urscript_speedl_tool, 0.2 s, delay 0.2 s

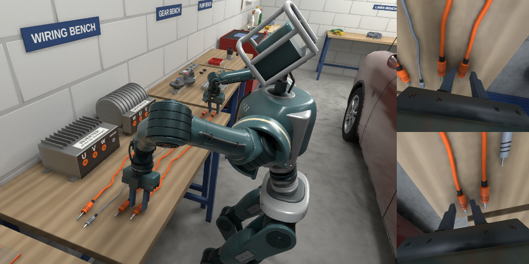R 127 654 1367, 9 97 24, -93 0 36, 34. L -156 654 633, -9 96 -25, 93 -1 -36, 34. Base. Camera 685, 3 50 86, 100 -6 0

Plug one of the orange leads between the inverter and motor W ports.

speedl(in_tool([0.004, 0.002, 0.016, 0.00, 0.00, 0.00]), a=5) # right
rq_move(176) # right
speedl(in_tool([0.001, -0.002, 0.013, 0.00, 0.00, 0.00]), a=5) # left
rq_move(176) # left
set_base([0.000, 0.000, 0.00])
